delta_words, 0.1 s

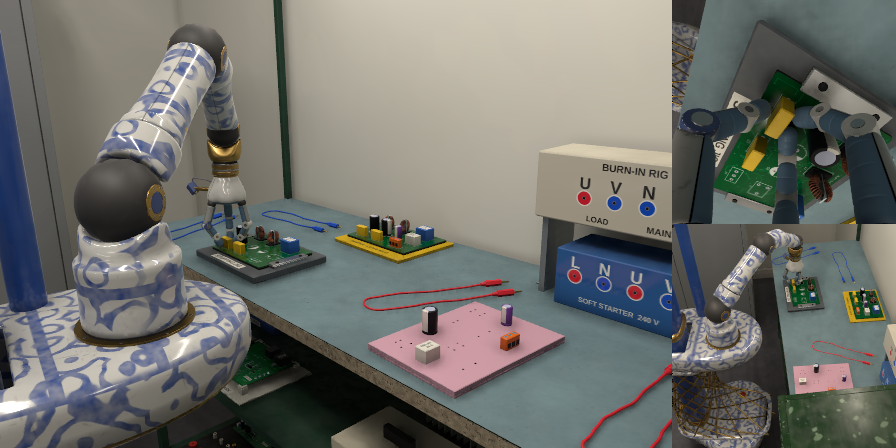R -259 401 1309, -3 100 -4, 77 5 64, 19, tips 0 -22 146, 11 11 143, -11 11 143. Base. Camera 444, -1 27 96, 100 3 0

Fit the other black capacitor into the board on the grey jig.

R up 5 open 8t500500500i507501503m493501503 B500500500
